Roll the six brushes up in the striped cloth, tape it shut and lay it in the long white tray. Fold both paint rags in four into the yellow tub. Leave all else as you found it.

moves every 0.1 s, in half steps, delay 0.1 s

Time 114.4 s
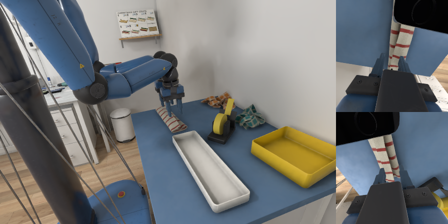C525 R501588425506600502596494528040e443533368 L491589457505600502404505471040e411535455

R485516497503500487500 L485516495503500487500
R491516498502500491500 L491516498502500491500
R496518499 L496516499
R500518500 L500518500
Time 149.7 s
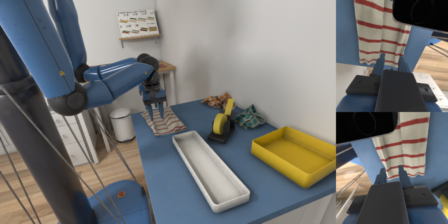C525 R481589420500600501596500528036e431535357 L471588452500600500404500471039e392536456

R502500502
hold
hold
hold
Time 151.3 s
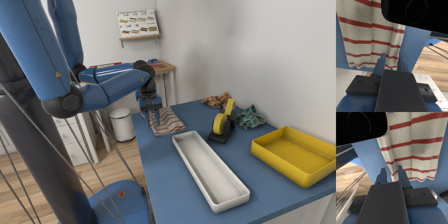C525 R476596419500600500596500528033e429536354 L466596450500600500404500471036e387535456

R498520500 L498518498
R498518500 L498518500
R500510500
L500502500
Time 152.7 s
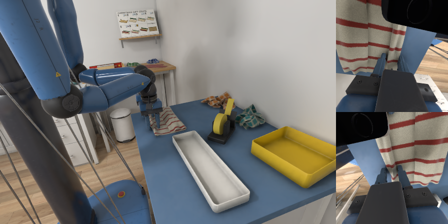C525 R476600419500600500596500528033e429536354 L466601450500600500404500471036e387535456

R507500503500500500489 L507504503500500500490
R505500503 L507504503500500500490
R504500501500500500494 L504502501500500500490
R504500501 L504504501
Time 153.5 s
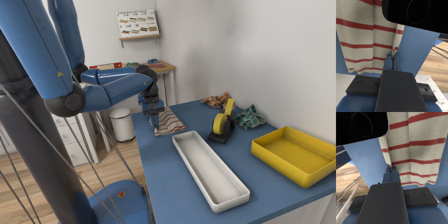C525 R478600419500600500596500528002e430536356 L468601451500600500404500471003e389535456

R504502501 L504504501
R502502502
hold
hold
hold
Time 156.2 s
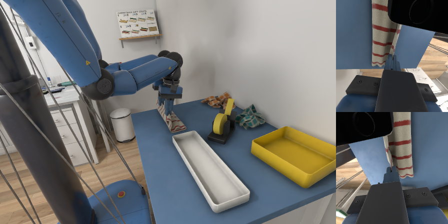C525 R494587423479598494594521528002e448531372 L484587455479598494406479472002e417534456

R519502504496500509500 L521500504498500511500
R519504504498500509500 L519502504498500509500
R519504504497500507500 L517504505497500507500
R517506505497500507500 L517508505497500507500
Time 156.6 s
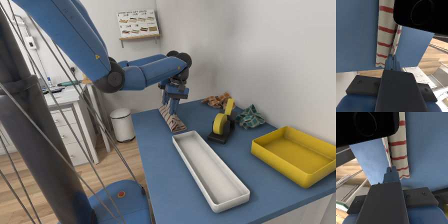C525 R499587425472596492592529527002e455527377 L489587456472596492408471473002e426532457

R517508505499500506500 L518510507499500506500
R517510505499500506500 L517510505499500506500
R515510503497500507500 L515508503497500507500
R515508503 L513508503
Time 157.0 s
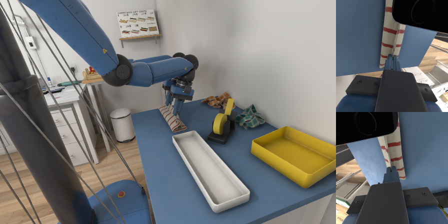C525 R503589426467594490590534527002e461523380 L493589457467594490410465473002e433529458

R515508503499500504500 L513508503499500504500
R513508503499500504500 L513508503499500504500
R511508504499500504500 L513508503499500504500
R511508502499500504500 L511510504499500504500
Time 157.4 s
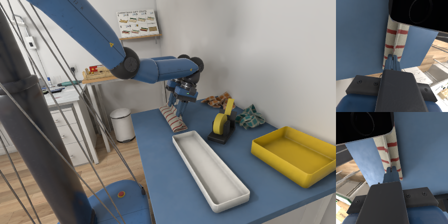C525 R506591427463592489589538526002e467519384 L496591458463592489411462474002e439526458

R511508502 L511508504
R506506501 L506504501500500502500
hold
hold
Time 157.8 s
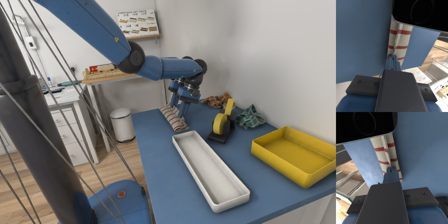C525 R508593427461592489588540526002e470516386 L499593459461591488412459474002e443524459

hold
L498500500
R500500500498500502500
hold
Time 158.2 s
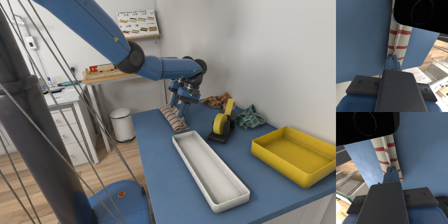C525 R508593427462592489588540526002e470516386 L498593459461591489412459474002e443524459

hold
R500498500
R504498499 L502500502
R509502502 L509502502
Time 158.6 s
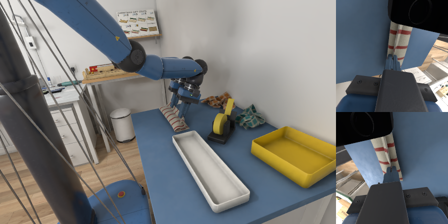C525 R508593427461591488588541526002e471516387 L498593459461591489413459474002e443524459

R515504503 L515504503
R515506503 L515506505
R515508503 L515508505
R513510503 L511508504
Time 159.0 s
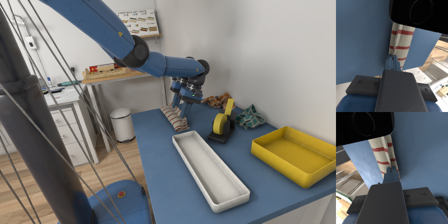C525 R510594428461591488587541526002e475512389 L501594459461591489413459474002e447522459

R511510504 L511508504
R509510502 L509512502
R506508501 L506510501
R504504499
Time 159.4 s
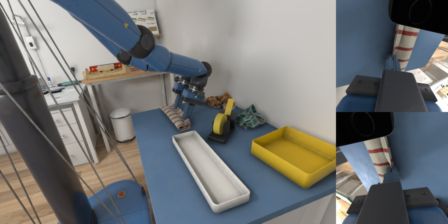C525 R513596428461591488587541526002e480506392 L503597460461591488413459474002e450520460

L500500500
R500500500
hold
hold
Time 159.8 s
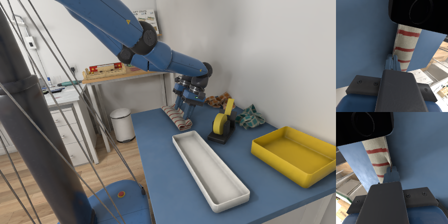C525 R513597428461591488588541526002e481504393 L504597460461591489413459474002e451519460

hold
hold
R500504500503500493500 L500504500501500494500
R500508500505500487500 L500506500503500487500
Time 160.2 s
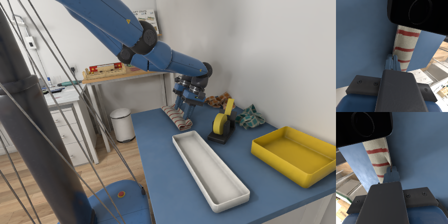C525 R513597429461591488588541526002e481504393 L504597460461591489413459474002e451519460

R498508498505498485500 L500506500505500485500
R500506498505498483500 L500506500505500485500
R500506500503500485500 L502506500505500485500
R502506500503502485510 L504504501505500485510
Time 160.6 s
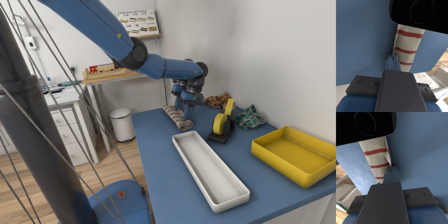C525 R514598429472596492591530528002e472515387 L504599460471595491409470473002e444524459

R504506499503500487505 L504504501503500487505
R502506500503500487507 L502504502503500487507
R502504500503500487500 L502502502503500487500
R502502500504500489500 L502502500504500489500
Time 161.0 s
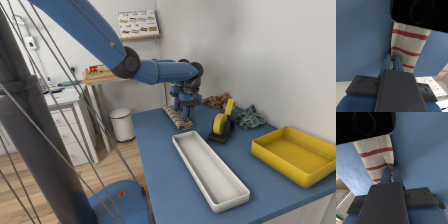C525 R514599429481598494594519528012e466520383 L505600461482598495406481472012e437527458

R502502502504500489500 L504502499504500489500
R504502501503500487504 L506502501503500487508
R507502503503500487500 L507500503502500489500
R509502502504500489500 L507502503502500489500
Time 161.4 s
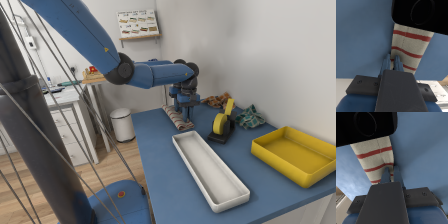C525 R515600429491600497595510528013e461524380 L506600461491600497405490471013e433529457

R513502503504500489500 L513500503504500489500
R519500504502500489500 L519502504504500489500
R524500505502500489500 L522502506504500489500
R524500505502500491500 L522500506502500491500
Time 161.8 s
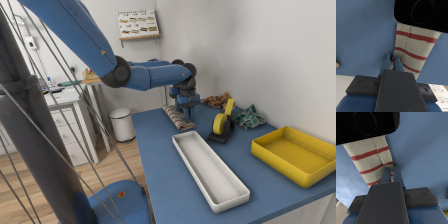C525 R518600430499600499596501528013e459525379 L509600461499600500404499471013e431530457

R522500506 L522500506
R520500506502500498500 L522500506502500498500
R519500504 L522500506
R521500504 L519500504
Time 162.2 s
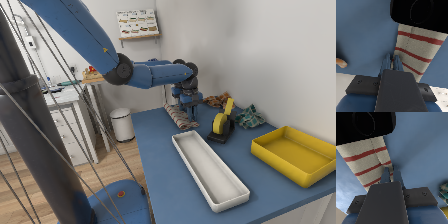C525 R523600431503600501596497528013e461523380 L514600463503600501404503471013e433529457

R519500504 L517500505
R515498505500500500504 L515500505500500500504
R511496502 L511496504498500500500
R507490503498500502509 L508490500498500502508
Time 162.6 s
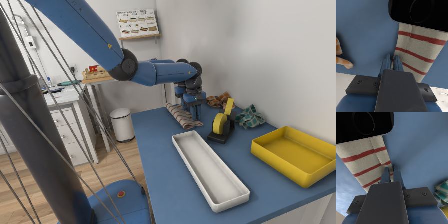C525 R527600432503600501596497528013e465521383 L517600464503600501404503471013e437527458

R504478501 L504478499
R502468500499500504516 L500468500499500504508
R495466497498500509500 L496464499498500509500
R489464498497500513510 L489464496497500513511
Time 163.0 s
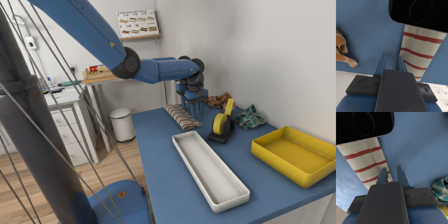C525 R528596432501600500596499528029e467520383 L519596464501600500404501471029e439526458

R474464495495500517500 L476464495495500517500
R468468492494500520500 L468468492494500520500
R476480495497500513500 L476480495497500513500
R491492498 L491494498
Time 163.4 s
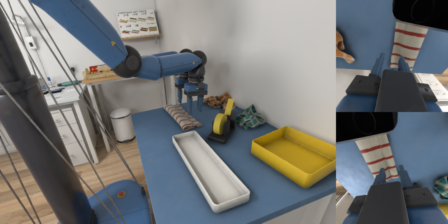C525 R523588431489599497595512528039e468519384 L514588463489599497405488471040e441525459

hold
hold
R494506499501498496492 L489504498501498496491
R487510497502496491483 L480510494502496491482
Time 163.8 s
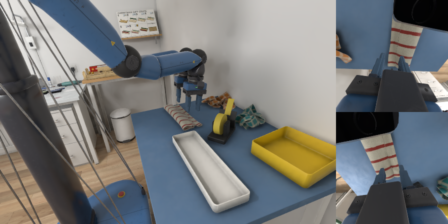C525 R522587431487599496595514528039e468519384 L513588463487599496405486471040e441525458

R485510495504494489500 L476512493504496489500
R485510497504494489476 L478510494504496489474
R487512497504496489500 L481510496504494489500
R491512498504496489494 L485512497504494489490
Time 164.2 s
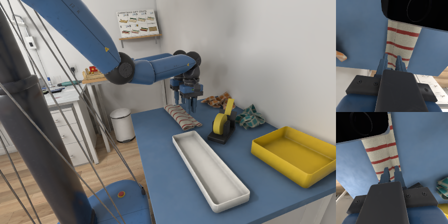C525 R519590430494600498595506532013e462523380 L508590461494600499405494468018e432529457

R494512499504494489500 L489514498504494489500
R496512499504494489500 L494514499502496489500
R498514498502496491500 L496512499502498491500
R498514500 L498512498
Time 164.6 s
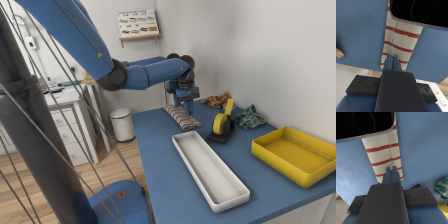C525 R518592430503600501593497536005e456527377 L506593461503600501407503464006e425532456

R498514500500500498500 L500514500502498498500
R500516500502500498504 L500516500502498498504
R500516500502500500504 L498516498500500498504
R500514500500500500504 L498516500500500498504
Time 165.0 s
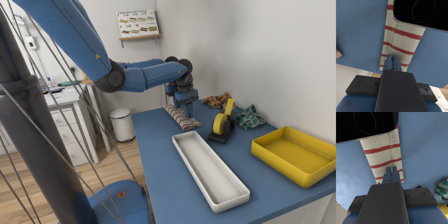C525 R518596430506600502593494536005e455528376 L506596461506600503407506463006e423533456

R500514500500500498500 L498516500500500500504
R498518498 L498520500500500500497
R498520498 L498522500
L498522500500500502497
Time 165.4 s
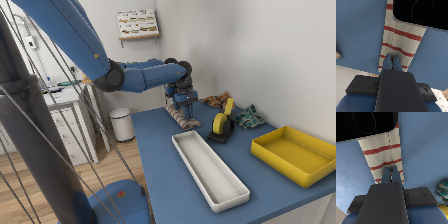C525 R518597430507600503593493536008e455527376 L506597461507600503407508463009e423532456

R500520500500500502503
R500520500500500502503
R500520498498500500496 L500520502
hold
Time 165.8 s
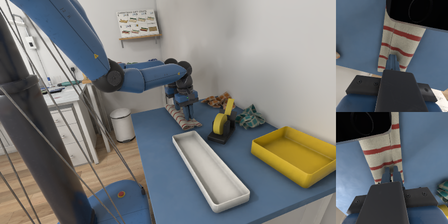C525 R518597430507600503593493536010e455527376 L505598460507600503407507463000e423532456

hold
hold
R502520500
hold
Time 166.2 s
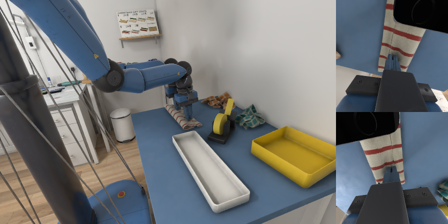C525 R517597430507600502593493536003e455527376 L506597460507600503407508463002e423533456

hold
R502516500499500504500 L498516500497500507500
R502510500498500509500 L500512502496500509505
R502506502496500509500 L502508502496500509500
R500502500497500507500 L502504502498500509500
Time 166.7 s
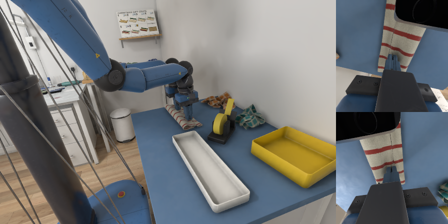C525 R517597430503600502593496537003e456527377 L506598461504600501407504463002e424532456

R500502500499500504500 L500504502499502506500
R500502500
L500502500500500500500
hold
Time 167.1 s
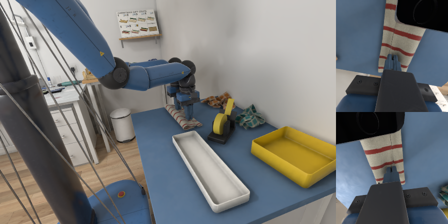C525 R518597430500600500593500537003e458526378 L506598461500600500407500464004e427532457

hold
hold
R500500500
Re498512498 Le498510500
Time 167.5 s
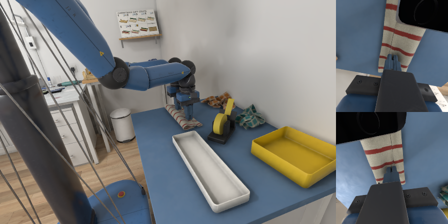C525 R517597430500600500593500537003e458526378 L506597461500600500407500464004e427531457

Re495524497 Le498522500
Re495530497 Le498528500
R500502500e498526498 Le498524500
Re498518498 L500504500e500518500
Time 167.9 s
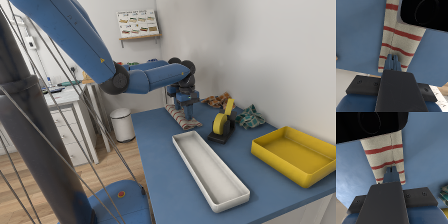C525 R517597430500600500593500537003e457530378 L506598461500600500407500464004e426535457

hold
hold
hold
hold
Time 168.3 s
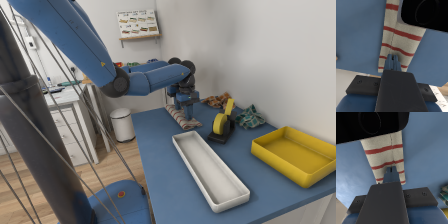C525 R517597430500600500593500537003e457532378 L506598461500600500407500464004e426538457

R502502500497500507504 L500504500498500509500
R502504502493500516500 L500504502493500518504
R502504502492500520500 L502506502492500520500
R502504500492500520505 L502506502492500520500
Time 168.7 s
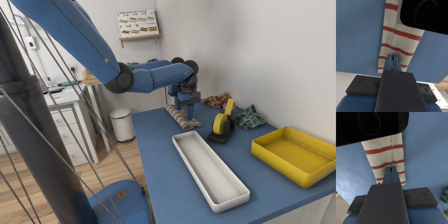C525 R517598430492600497593509536003e461530380 L506598461492600497407491464004e430536457

R500504500494500520500 L500504500492500520500
R500504500494500520500 L498504500494500520500
R500504500491500518500 L498504500494500520500
R500504500491500518503 L500504500491500518504
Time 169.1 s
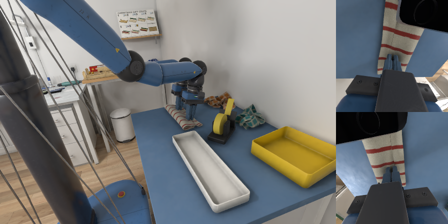C525 R518598430477597491590525535006e470523386 L506598461477597492410476465006e440532459

R502504502495500513500 L500504502493500514500
R502502502496500509504 L500504502496500511503
R502502500497500507500 L500504500
R502502500498500502503 L502504500500500502503
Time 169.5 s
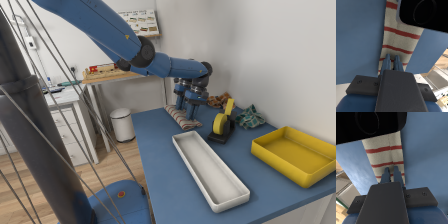C525 R518598430468594487587535534013e478514392 L507598461467594487413465466013e448528460

R502502502500500500500 L502504502500500502500
R502502502500500502504 L502504502498500502504
R504502501500500500500 L504504501500500500500
R507502503502500498505 L504504501502500498505
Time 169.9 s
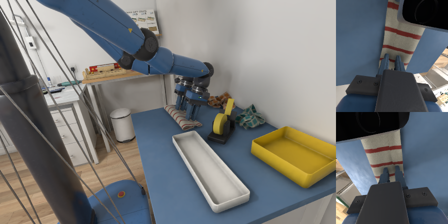C525 R519599430466593487587536534020e482509394 L507599461466593487413463466020e450526461

R505502503501500496500 L504502501501500494500
R504504501503500493504 L504504501503500493504
R504504501503500493500 L504504501503500493500
R504504501503500493505 L504506501503500493505
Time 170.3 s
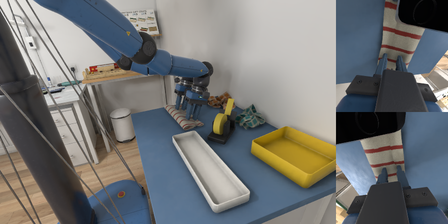C525 R520599430470595488588532535028e480511393 L508599462470595488412467466028e449527460

R504504501503500493500 L507506503503500493500
R504504501501500494504 L505506503503500493505
R505504503501500496500 L505506503503500493500
R505504503503500495505 L505506503503500495505
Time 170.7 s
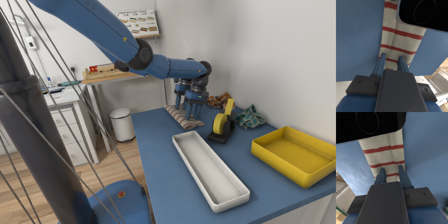C525 R520599431474596490589528535036e477515391 L509599462475596490410473465036e446528460

R506504501503500493500 L505506503501500496500
R506504501501500494504 L504506501501500496506
R507504503501500494500 L504506501503500493500
R507504503503500495504 L504506501503500493504
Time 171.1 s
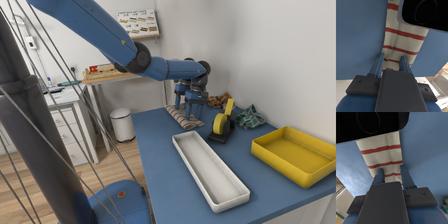C525 R522599431478597491591524535045e475517389 L510599462478597492410476465045e445529460

R504504501503500495500 L505504503
R504502501501500496504 L505504503501500496504
R507504503501500496500 L507504503
R507504503501500496504 L504504501503500495504
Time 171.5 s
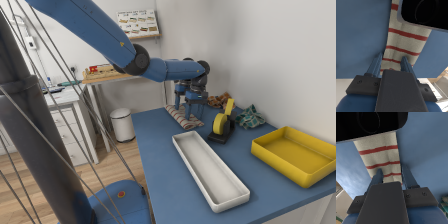C525 R523599432481598492591521536054e474519389 L511599463481598492409479464054e444530460

R504504501501500496500 L504504501503500493500
R504502501503500495504 L504504501501500496504
R506502501503500493500 L505504503501500496500
R506504501 L505504503503500495500
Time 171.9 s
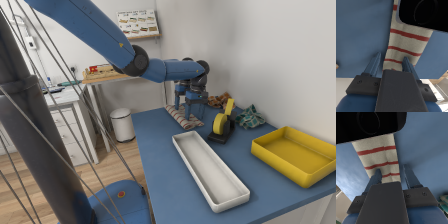C525 R523599432484598494592517536062e473519388 L512599463483598493408482464062e443530459

R504504501 L504504501
hold
L502504502
hold
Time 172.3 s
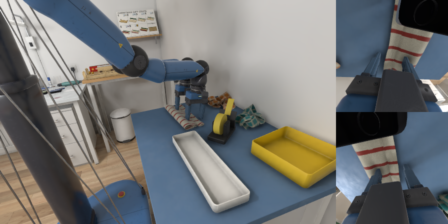C525 R524599432484599494592517536063e473520388 L512599463484599494408483464062e443530459

hold
R502500500 L500500500
R502496500 L500496502
R502492500 L502492502
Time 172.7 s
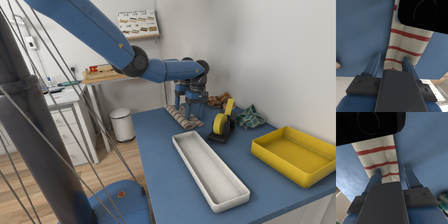C525 R524598432485599494592517536062e473520388 L512599463485599494408484464062e443530459

R502488500 L502488500
R500488500 L500486500
R498488500 L498488500500500498503
R498488500 L500488500
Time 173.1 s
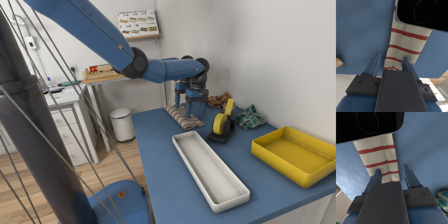C525 R524596432485599494592516536062e472521387 L513596463485599495408484464062e442531459

R500488500 L500488500
R500488500 L500488500
R500488500 L500490500
R498490500502500500505 L498490498500500500503
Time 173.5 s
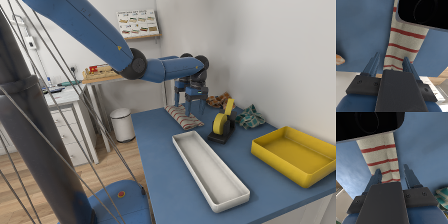C525 R524594432485599494592516536062e471521387 L513594463486599494408485464065e442531459

R496492499 L495492497
R494494499502500498500 L493494495500500498500
R492494500504500497500 L493492495497500496500
R490494500 L491494496497500496500
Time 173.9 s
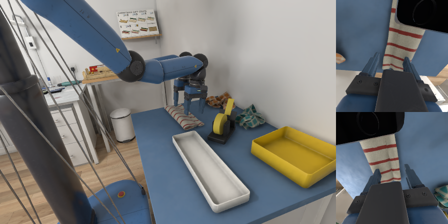C525 R523592432486599496592514536067e470523386 L512592463487599494408486464068e440532459

R492494500504500499500 L493494495499498496500
R490494500504500497504 L493494495499498496503
R490494500 L491494494499500496500
R489496498502500500500 L491496494
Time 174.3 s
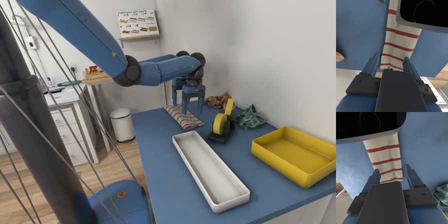C525 R521591432488599498592512536071e466526383 L510591462490599493408488464068e437533459

R489496498504500499500 L491498494500500498500
R490496500 L491498496
R490498500 L491496496498500498500
R490498500502500500500 L491496494
